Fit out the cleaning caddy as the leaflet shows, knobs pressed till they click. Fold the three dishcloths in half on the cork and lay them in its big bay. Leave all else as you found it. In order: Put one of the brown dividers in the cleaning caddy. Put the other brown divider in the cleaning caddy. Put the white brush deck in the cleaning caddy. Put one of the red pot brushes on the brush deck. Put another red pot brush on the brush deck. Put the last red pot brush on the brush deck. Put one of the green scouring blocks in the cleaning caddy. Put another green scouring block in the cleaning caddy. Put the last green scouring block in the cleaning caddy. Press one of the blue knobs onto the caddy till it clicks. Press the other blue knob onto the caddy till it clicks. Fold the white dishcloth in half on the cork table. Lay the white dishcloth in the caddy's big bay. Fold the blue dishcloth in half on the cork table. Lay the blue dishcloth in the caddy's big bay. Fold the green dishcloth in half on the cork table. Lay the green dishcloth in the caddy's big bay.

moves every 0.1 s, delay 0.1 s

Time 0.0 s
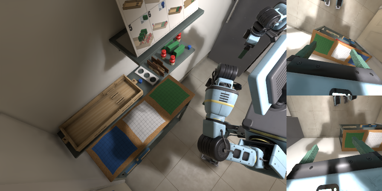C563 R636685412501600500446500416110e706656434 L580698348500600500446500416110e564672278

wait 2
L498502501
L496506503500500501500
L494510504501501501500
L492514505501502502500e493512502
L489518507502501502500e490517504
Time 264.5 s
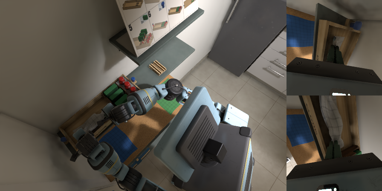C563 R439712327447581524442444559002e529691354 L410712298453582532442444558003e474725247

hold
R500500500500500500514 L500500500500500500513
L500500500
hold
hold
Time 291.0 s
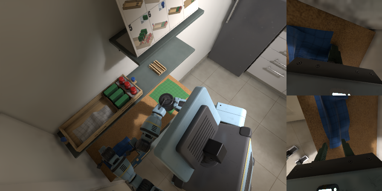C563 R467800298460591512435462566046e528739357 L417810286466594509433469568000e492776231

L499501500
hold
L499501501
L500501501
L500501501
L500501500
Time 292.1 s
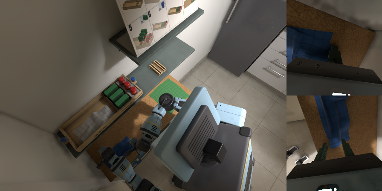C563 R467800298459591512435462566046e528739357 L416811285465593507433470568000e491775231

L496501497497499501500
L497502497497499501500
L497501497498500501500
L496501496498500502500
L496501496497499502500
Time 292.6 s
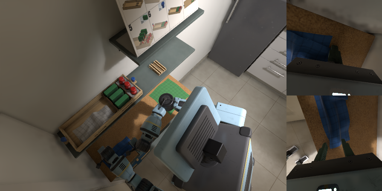C563 R467800298459591512435462566046e528739357 L414811284463593503433471568000e491774232

L496501496
L496502496498499501500
L496501496497499501500
L496501496497499501500
L495501496498499501500
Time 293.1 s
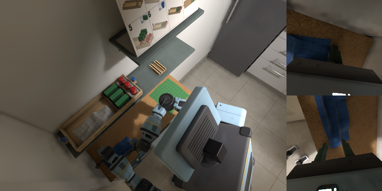C563 R467800298459591512435462566046e528739357 L412811282461592498432473568000e490773232

L496501496498500501500
L496501496498500501500
L497501497498499501500
hold
hold
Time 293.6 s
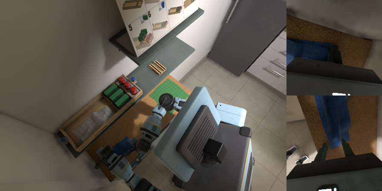C563 R467800298459591512435462566046e528739357 L410811280460591495432474568000e489772232

L504492499503501500540
L508484498505502499540
L510480498506502498540
L512481497506502498500
L519487490505501499500
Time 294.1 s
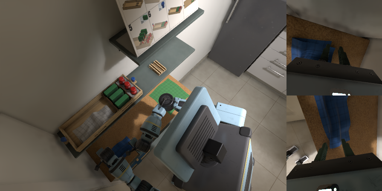C563 R467800298459591512435462566046e528739357 L413804280461592502433470568042e490775228

L527494482503501499500
L531497478503501499500
L532497478503501499500
L533498478503501499500
L530498479503501499500
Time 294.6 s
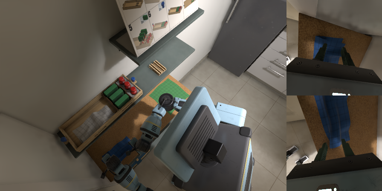C563 R467800298459591512435462566046e528739357 L429801270463592510434466567046e500786215

L519499488
L506500496500500499500
hold
hold
R499506499497500498500 L499505500498500498504
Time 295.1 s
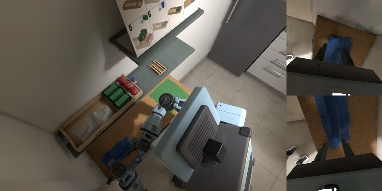C563 R467800298459591512435462566046e528739357 L435801266464592512434466567046e503788212

R498511499495500495500 L499510500496500496500e498498508
R497513501494500494500 L498512501495500495500
R497513500494500494500 L498512502495500495500
R498513500494500494500 L498512501495500495500
R497513499494500495500 L499512501495500495500
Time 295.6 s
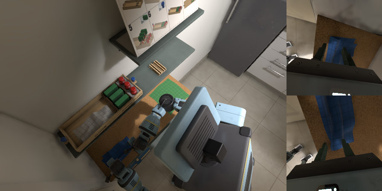C563 R466806298468595503432475569046e529743357 L435806266471596505432476569050e500787215

R497512500494500495500 L499511501495500495500
R498512499494500495500 L499511501496500495500
R498507499496500497500 L499507500497500497500
L499502500499500499500
R500500500
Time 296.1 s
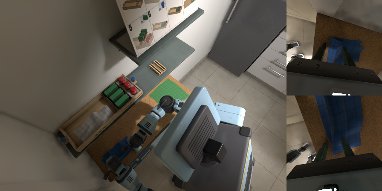C563 R465811297476597494431486571046e530746356 L434811266478598497430486570050e498785218

hold
hold
hold
R500500500500500500486 L500500500500500500482
hold
hold
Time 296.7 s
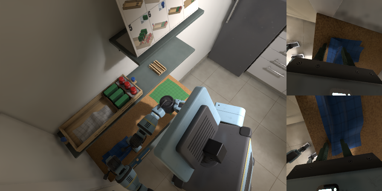C563 R465811298475597494430486571032e530746356 L434811266478598498430486570033e498785218

hold
R500500500500500500486 L500500500500500500486
hold
hold
hold
R500500500500500500491 L500500500500500500491
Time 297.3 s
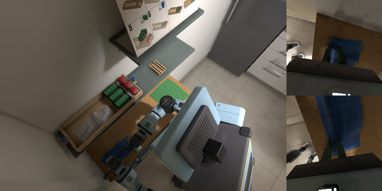C563 R465811298475597494431486571018e530746356 L434811266478598498430486570018e498785218

R500500500500500500491 L500500500500500500491
R500500500500500500495 L500500500500500500495
hold
hold
hold
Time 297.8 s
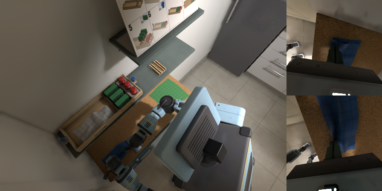C563 R465811298475597494430486571002e530746356 L434811266478598498430486570002e498785218

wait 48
L500501500500500500540
L500501500500500500540
L500501500500500500539
hold
hold
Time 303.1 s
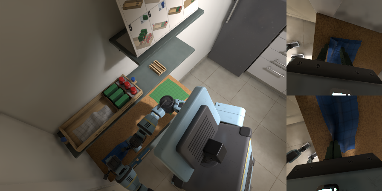C563 R465811298475597495431486571002e530746356 L434811266478598498430486570048e498785218

hold
hold
L501500499
L501501498
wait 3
L501501499499500499482
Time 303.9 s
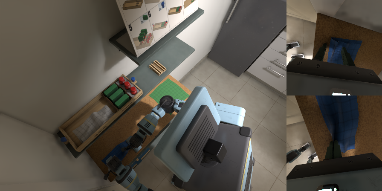C563 R465811298475597494431486571002e530746356 L434811266478598498430486570048e499785218

L501501499497500498500
L501501499497500498500
L501500499497500498500
L501500499498500498500
L500501500498500498500
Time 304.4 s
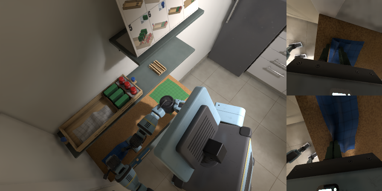C563 R465811298475597495431486571002e530746356 L435812265482598493430492571030e497784219

hold
L500501500499500499500
L500501500499500499500
hold
hold
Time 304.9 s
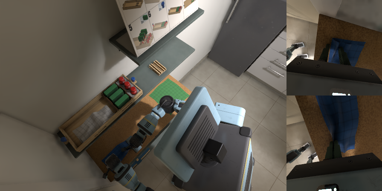C563 R465811298475597495431486571002e530746356 L435812265484598491430495571030e496783220

hold
L499501501500500500491
L497501503500500500482
L496501504
L496501504500500500492
L496501505500500500493
L496502505500500500495
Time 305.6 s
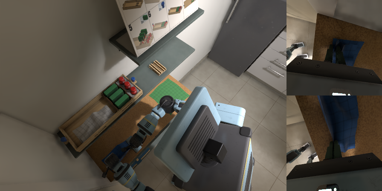C563 R465811297475597494430486571002e530746356 L433812266484598491429495571008e495782221

hold
hold
hold
R499495501502500501500 L499497502503500503500
R497490503503500502500 L498491503506500505500
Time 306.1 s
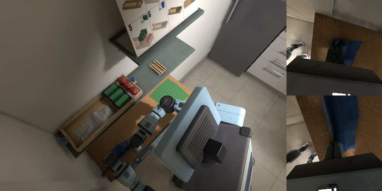C563 R465810298475597495431485570002e530745356 L433811268483598492429493571003e495782222

R497488503504500503500 L498489503507501506500
R497488503504500503500 L498487502507501506500
R497487503504500503500 L499486502507500506500
R497486503504500503500 L499485502507500507500
R496481504506500505500 L498479503507500508500
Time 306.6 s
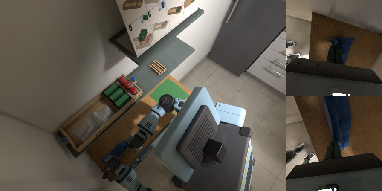C563 R463803299469595502432476569002e529741357 L432804269472596505432476569002e498784218

R496474505508500508500 L496474505508500508500
R496471506509500509500 L496471506509500508500
R497471506510500509500 L496471506509500509500e503502501
R496471506510500508500 L496471506509500509500
R496470506509500508500 L496471506509500509500
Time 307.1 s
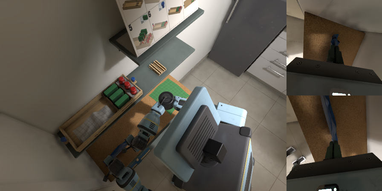C563 R461789302455588517437455563002e527732357 L430789272457588520437455564002e499785217

R496470506509500509500 L496470505509500509500
R497473506509500509500 L497472505509500508500
R498483503 L498483504506500505500
R499494501502500502500 L499494502502500502500
hold
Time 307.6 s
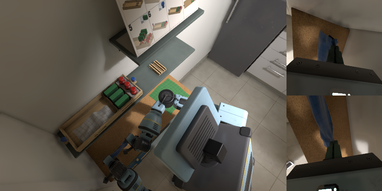C563 R460777304445579527443441557002e526725357 L429778274447580530443441557002e499785217

hold
hold
hold
hold
hold
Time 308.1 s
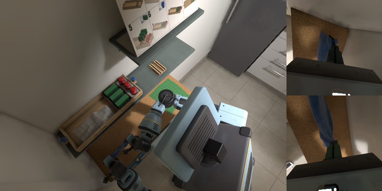C563 R459778304445579527443441557002e526725357 L429778274447580530443441557002e498785217

hold
hold
hold
hold
hold
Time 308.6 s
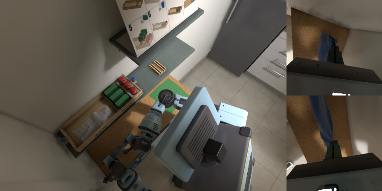C563 R459778304445579527443441557002e526725357 L429778274447580530443441558002e499785217

hold
hold
hold
hold
hold
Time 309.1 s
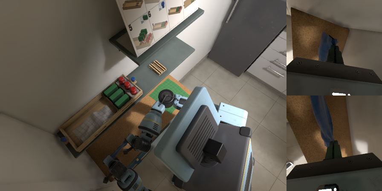C563 R459778304445579527443441557002e526725357 L429778274447580530443441558002e499785217

hold
hold
hold
hold
hold
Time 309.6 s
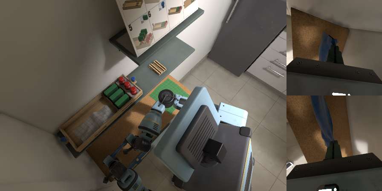C563 R459778304445579527443441557002e526725357 L429778274447580530443441558002e499785217

hold
R499477503504500504500 L499477503504500505500
R499454506509500509500 L499454506509499509500e494494509
R499443508511500511500 L499444507511499511500e491491512
R499445508511500511500 L499445507511500511500e490490512
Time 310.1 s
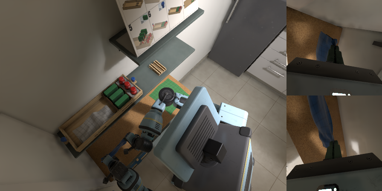C563 R459762307437570534449430550002e526716357 L428762276439570537450430550002e496783220

R498445507511500510500 L499445507511500511500e489488512
R498445507511500510500 L499445507511500510500e488486513
R498445506511500511500e506457495 L499445506510500510500e487484513
R499445507510501511500e509452494 L499445506510500510500e487482514
R498448506507501507500e510461496 L498448506508500508500e484478515
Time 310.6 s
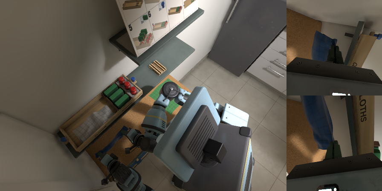C563 R458732310425548546466413535002e528696356 L428732280428549549465413535002e489775227

R497453505504500504500 L497452506504500505500e481473515
R496454505503500503500 L496454505503500503500e481469515
R497454505503500503500 L497454505503500502500e482467515
R497454505503500503500 L497455505503500502500e484467514
R497453505503500503500 L497454505503500503500e485466513
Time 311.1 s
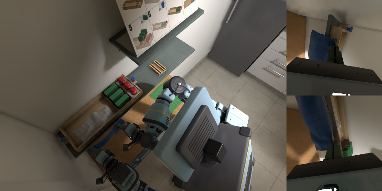C563 R456707313423540549471409529002e533683355 L426707283425541552471409529002e479758235

R497453505503500503500 L496454504503500503500e487465512
R497454504503500503500 L496454504503500503500e489464511
R497454504503500503500e506486496 L497454505503500503500e490463510
R495458506502500502500e505491497 L495458506502500503500e492464509
R486474514500500500500 L486474513500500501500
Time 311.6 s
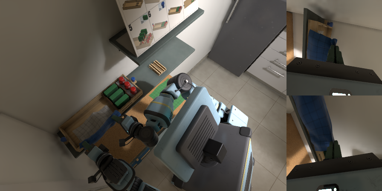C563 R454682316421535551475406525002e538674353 L424682285423534553475406525002e474739240

R476491522498500498500 L476491521498500498500
R470500526497500497500 L471500526497500497500
R470501526497500497500 L470500527497500497500
R471500525497500498500 L471500526497500497500
R472501525497499497500 L472501525497500497500
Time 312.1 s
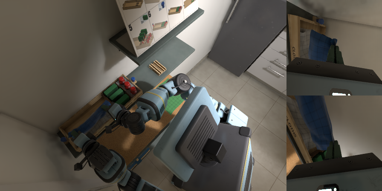C563 R440680329423541549471409530002e536677353 L409680298425541551471409530002e473727244

R472508526495499496500 L472507526496500496500
R473513527494500495500 L473513528494500495500
R475516526494500494500 L475516527494500494500
R478513523495500495500 L478515524495500495500
R484510516496500496500 L484511517496500496500
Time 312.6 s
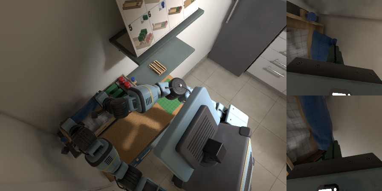C563 R426686342428553544462416539002e531683349 L395686312429553547462416538002e476710249

R493504507 L493505508
R499501501
hold
hold
hold
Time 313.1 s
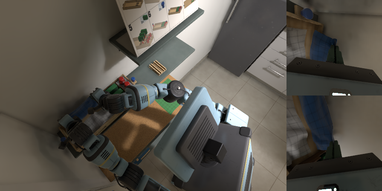C563 R424687344428555543460417540002e530684348 L393687314430555546461417540002e477706250

hold
hold
hold
hold
hold
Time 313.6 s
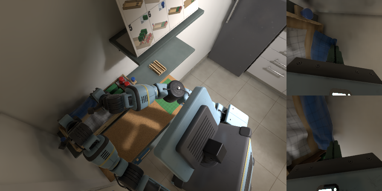C563 R424687344428555543461417540002e530684348 L393687314430555546461417540002e477706250

hold
hold
hold
hold
hold
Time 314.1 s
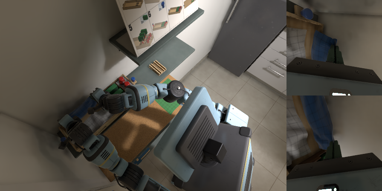C563 R424687344428555543461417540002e530684348 L393687314430555546461417540002e477706250

hold
hold
hold
hold
hold
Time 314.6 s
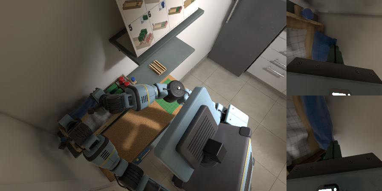C563 R424687344428555543461417540002e530684348 L393687314430555546461417540002e477706250

hold
hold
hold
hold
hold
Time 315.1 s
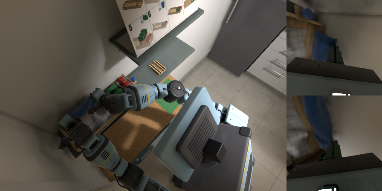C563 R424687344428555543461417540002e530684348 L393687314430555546461417540002e477706250

hold
hold
hold
R497505502499500500500 L497505503
R495511505499500499500 L495510505499500499500
R493514506 L494513506
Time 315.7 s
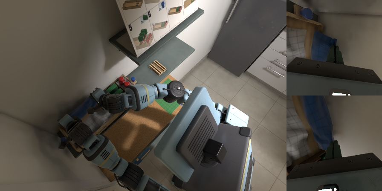C563 R423689345429556543460418540002e529685348 L392689315430556545460418540002e477706251

R494513505499500499500 L495512506499500499500
R498514502498500498500 L498514502498500498500
R502515498497500497500 L502515498497500497500
R505514496497500497500 L504515496497500497500
R506512495496500497500 L506513495497500497500
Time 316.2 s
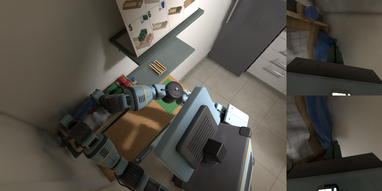C563 R422697345431560541457421543002e528688349 L392697315433560543457421543002e477708251

R506511494496500497500 L506512494497500497500
R506511494497500496500 L506511493496500496500
R506512494497500496500 L505511493496500496500
R506512494496500497500 L506511494497500497500
R506511494496500497500 L506512494497500497500
